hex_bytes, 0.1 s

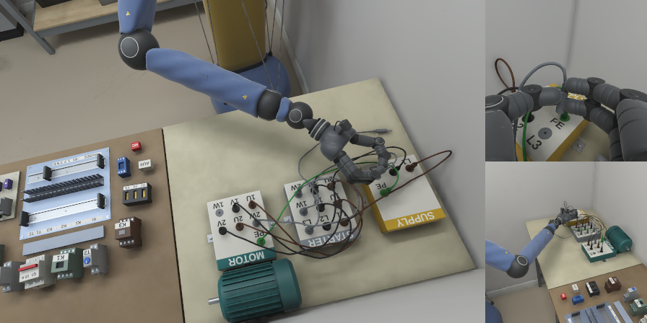R 296 714 264, 76 5 -65, -65 -7 -76, 3, tips 0 -17 159, 15 8 161, -15 8 160. Camera 846, -8 92 39, 100 9 0

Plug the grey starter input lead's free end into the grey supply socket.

7C07A581B800800800FFF800800800800800800800800800
